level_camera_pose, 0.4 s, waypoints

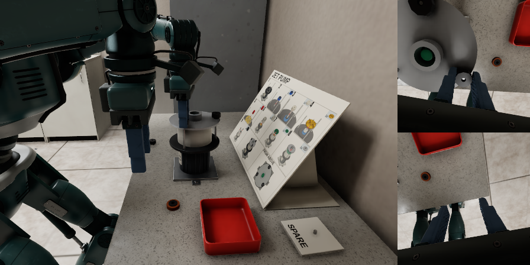R -91 187 343, 0 100 1, 8 1 -100, 50. L -37 223 592, 0 100 0, -8 0 -100, 25. Base. Camera 404, 0 40 92, 100 0 0
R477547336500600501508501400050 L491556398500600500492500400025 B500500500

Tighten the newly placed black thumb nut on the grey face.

L490556398500600501416501446000
